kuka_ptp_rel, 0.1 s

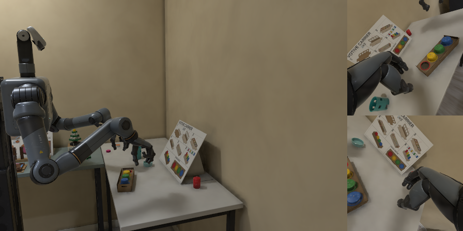R joints 3 24 -15 123 18 -81 15, 524 -212 176, 0 0 -100, 98 21 0, 41, tips 16 18 124, 26 75 125, 6 75 124, -13 40 66. L joints 4 41 -32 129 27 -68 19, 474 129 151, 0 -1 -100, -86 52 -1, 41, tips 17 -18 124, 26 -75 125, 6 -75 125, -13 -40 66. Torso joints 735. Base. Camera 233 -1392 622, 35 92 -18, 93 -36 -1

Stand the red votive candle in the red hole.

R: GRIP(40.1)
L: PTP_REL {A1 -2.73, A2 1.38, A3 3.05, A4 1.14, A5 0.19, A6 0.41, A7 0.96}
L: GRIP(40.6)
